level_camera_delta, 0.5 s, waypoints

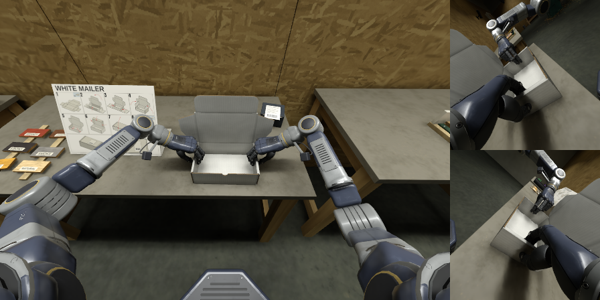R 132 544 423, -21 98 2, -98 -21 3, 4, tips 16 44 122, 22 63 124, 6 63 123, -11 43 57, -22 42 51. L -123 543 430, 23 97 3, -97 23 -1, 5, tips 16 -40 123, 23 -60 123, 6 -61 122, -10 -43 56, -22 -42 51. Base. Head 0 48. Camera 592, 0 74 67, 100 0 0

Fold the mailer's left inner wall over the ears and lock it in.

R498505499498500500496t503521489i499490496m499492496r500500499l500500500 L504522498496500502495t502476488i499506498m500505498r500501500l500501500 B500500500
